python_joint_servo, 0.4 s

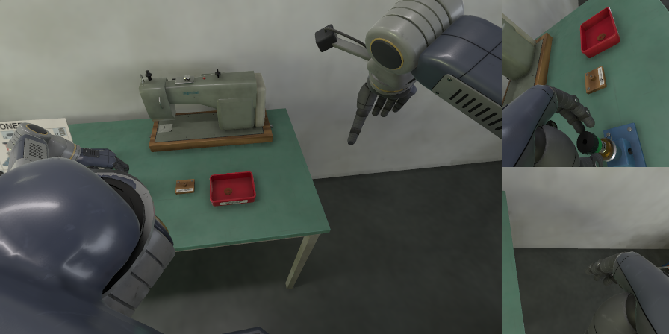R joints -1 106 -82 72 67 -92 71, 539 82 444, 0 0 -100, 100 0 0, 96, tips 15 -12 123, 21 106 124, 4 106 125, -13 107 122, -28 104 102. L joints -82 -66 115 30 93 -90 -105, 226 682 135, 0 0 -100, -86 51 0, 32, tips 15 -23 124, 24 -70 125, 6 -70 125, -10 -41 66, -21 -39 59. Torso joints 692. Camera 97 48 750, 53 37 -76, 58 -82 0
right.servo_j([-0.017, 1.847, -1.425, 1.260, 1.171, -1.599, 1.244])
right.gripper.move(0.096)
right.move_thumb(0.015, -0.012, 0.123)
right.move_index(0.021, 0.106, 0.124)
right.move_middle(0.004, 0.106, 0.125)
right.move_ring(-0.013, 0.107, 0.122)
right.move_little(-0.028, 0.104, 0.102)
left.servo_j([-1.423, -1.147, 2.015, 0.523, 1.616, -1.565, -1.835])
left.gripper.move(0.032)
left.move_thumb(0.015, -0.023, 0.124)
left.move_index(0.024, -0.070, 0.125)
left.move_middle(0.006, -0.070, 0.125)
left.move_ring(-0.010, -0.041, 0.066)
left.move_little(-0.021, -0.039, 0.059)
torso.move(0.692)

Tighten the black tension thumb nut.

right.servo_j([-0.016, 1.848, -1.423, 1.263, 1.172, -1.601, 1.246])
left.servo_j([-1.378, -1.100, 2.089, 0.612, 1.540, -1.523, -1.700])
left.move_thumb(0.014, -0.023, 0.124)
left.move_index(0.024, -0.069, 0.125)
left.move_middle(0.006, -0.071, 0.125)
left.move_ring(-0.010, -0.040, 0.065)
left.move_little(-0.021, -0.039, 0.060)
